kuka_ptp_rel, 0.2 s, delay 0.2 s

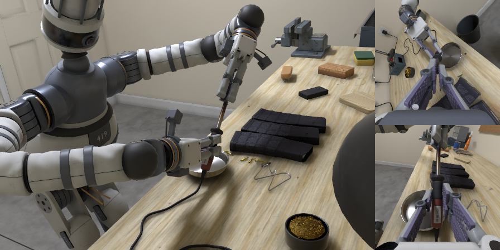R joints 119 51 80 91 -18 -47 96, 481 -65 81, 9 94 -33, 99 -4 16, 20. L joints 113 37 115 81 -57 -77 -89, 473 49 158, 4 -79 -61, -65 44 -62, 4. Torso joints 402. Camera 853 -731 499, -48 76 -43, 86 50 -9

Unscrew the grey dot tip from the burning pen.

R: PTP_REL {A1 0.05, A2 1.04, A3 -0.09, A4 2.21, A5 -0.81, A6 2.87, A7 -0.56}
R: GRIP(0.0)
L: PTP_REL {A1 1.67, A2 0.10, A3 -2.77, A4 -0.72, A5 1.84, A6 0.93, A7 22.12}
L: GRIP(0.0)
